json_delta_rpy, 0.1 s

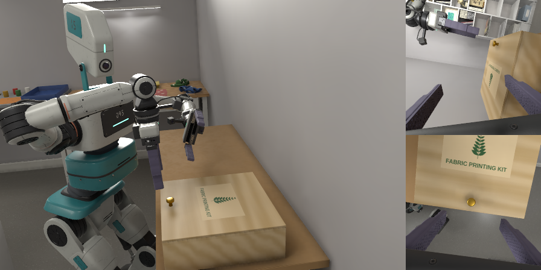R 441 -255 214, 6 3 -100, 49 -87 0, 111. L 435 33 213, 47 -88 -7, -31 -9 -95, 128. Base. Camera 915 -1036 642, -37 87 -33, 93 37 -5

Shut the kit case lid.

{"right": {"position": {"x": -4.8, "y": -9.2, "z": 9.4}, "rotation": {"roll": -0.3, "pitch": 0.7, "yaw": 0.0}, "grip": 0.95}}
